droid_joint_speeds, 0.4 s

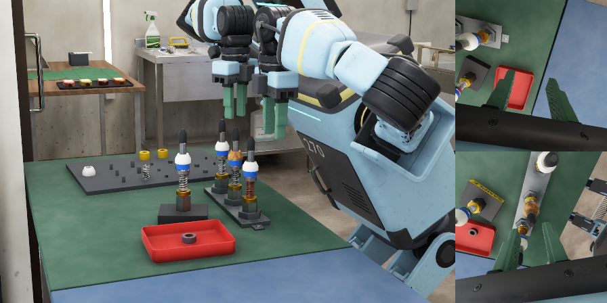R joints 157 16 -89 108 -53 89 153, 350 -3 235, 0 1 -100, -87 -49 0, 32. L joints 153 54 -84 124 125 -105 75, 354 228 242, 0 1 -100, 1 100 1, 46. Torso joints 353. Base. Camera 882 1385 531, -34 -91 -25, -94 35 1

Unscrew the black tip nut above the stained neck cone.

[-0.05, 0.00, -0.17, 0.18, -0.11, -0.23, 0.42, 0.71, 0.00, 0.00, 0.00, 0.00, 0.00, 0.00, 0.00, 0.59, 0.000, 0.000, 0.000, 0.000]
